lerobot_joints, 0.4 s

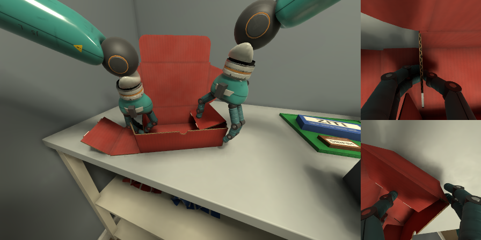R joints 107 47 -113 96 -82 43 25, 510 -98 886, 18 16 -97, -73 -64 -24, 94, tips 0 -57 146, 12 54 147, -12 55 147. L joints 94 44 -101 91 -108 55 -11, 552 126 843, 34 1 -94, 5 -100 1, 0, tips 0 7 144, 12 -7 144, -12 -5 146. Torso joints 482. Base. Head 0 28. Camera 197 1 1066, 88 0 -47, 0 -100 0
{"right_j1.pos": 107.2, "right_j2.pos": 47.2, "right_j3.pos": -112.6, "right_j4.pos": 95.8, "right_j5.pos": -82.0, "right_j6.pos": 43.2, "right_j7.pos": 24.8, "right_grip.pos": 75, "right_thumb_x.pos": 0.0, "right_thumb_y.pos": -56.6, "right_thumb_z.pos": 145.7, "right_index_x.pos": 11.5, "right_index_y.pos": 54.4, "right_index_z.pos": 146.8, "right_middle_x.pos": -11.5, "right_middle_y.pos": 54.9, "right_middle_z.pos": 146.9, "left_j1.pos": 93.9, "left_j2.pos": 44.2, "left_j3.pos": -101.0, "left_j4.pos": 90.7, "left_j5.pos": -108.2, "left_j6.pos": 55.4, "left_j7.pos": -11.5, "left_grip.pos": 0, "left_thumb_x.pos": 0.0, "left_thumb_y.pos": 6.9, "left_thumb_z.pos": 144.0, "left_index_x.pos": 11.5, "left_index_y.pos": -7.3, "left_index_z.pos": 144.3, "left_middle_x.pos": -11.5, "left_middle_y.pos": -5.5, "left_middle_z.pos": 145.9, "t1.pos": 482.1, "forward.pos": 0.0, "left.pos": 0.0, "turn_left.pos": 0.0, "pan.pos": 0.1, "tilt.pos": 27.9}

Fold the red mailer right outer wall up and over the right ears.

{"right_j1.pos": 106.5, "right_j2.pos": 50.1, "right_j3.pos": -112.3, "right_j4.pos": 97.6, "right_j5.pos": -85.6, "right_j6.pos": 38.3, "right_j7.pos": 24.8, "right_grip.pos": 72, "right_thumb_x.pos": 0.0, "right_thumb_y.pos": -52.2, "right_thumb_z.pos": 146.9, "right_index_x.pos": 11.5, "right_index_y.pos": 54.7, "right_index_z.pos": 146.8, "right_middle_x.pos": -11.5, "right_middle_y.pos": 54.5, "right_middle_z.pos": 146.7, "left_j1.pos": 93.1, "left_j2.pos": 43.7, "left_j3.pos": -101.4, "left_j4.pos": 89.5, "left_j5.pos": -107.6, "left_j6.pos": 54.9, "left_j7.pos": -12.6, "left_grip.pos": 0, "left_thumb_x.pos": 0.0, "left_thumb_y.pos": -23.0, "left_thumb_z.pos": 124.1, "left_index_x.pos": 11.5, "left_index_y.pos": 15.9, "left_index_z.pos": 132.5, "left_middle_x.pos": -11.5, "left_middle_y.pos": 18.7, "left_middle_z.pos": 132.3, "t1.pos": 480.9, "forward.pos": 0.0, "left.pos": 0.0, "turn_left.pos": 0.0, "pan.pos": 0.1, "tilt.pos": 27.9}
